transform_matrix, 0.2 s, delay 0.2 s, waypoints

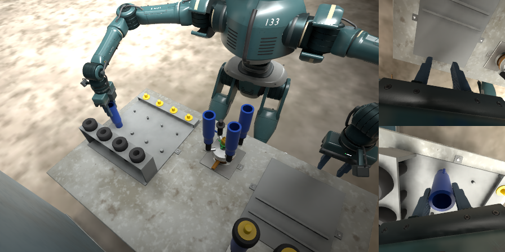R 453 -477 840, -1 0 -100, -94 -34 1, 43. L 416 367 950, 1 0 -100, -4 -100 0, 40. Base. Camera 868 186 1537, -54 -34 -77, -48 88 -5
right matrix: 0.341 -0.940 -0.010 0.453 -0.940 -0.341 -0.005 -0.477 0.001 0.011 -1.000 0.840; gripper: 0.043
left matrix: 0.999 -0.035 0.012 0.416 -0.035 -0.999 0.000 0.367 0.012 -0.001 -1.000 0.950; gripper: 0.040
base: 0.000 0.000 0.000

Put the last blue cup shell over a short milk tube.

right matrix: 0.426 -0.905 -0.010 0.453 -0.905 -0.426 -0.006 -0.455 0.001 0.011 -1.000 0.890; gripper: 0.037
left matrix: 0.999 -0.048 0.008 0.417 -0.048 -0.999 -0.005 0.367 0.008 0.004 -1.000 0.950
